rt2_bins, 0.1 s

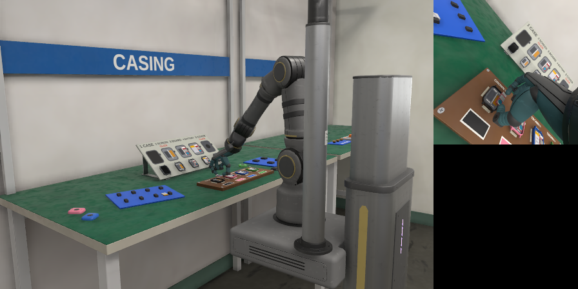R 439 -100 32, 0 0 -100, 100 0 0, 15, tips 14 20 90, 14 58 92, 5 36 58. Base. Camera -432 948 364, 64 -76 -15, -77 -64 -2

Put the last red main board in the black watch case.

0 128 128 127 128 128 128 217 128 128 128 128 128 128 128 128 128 128 128 128
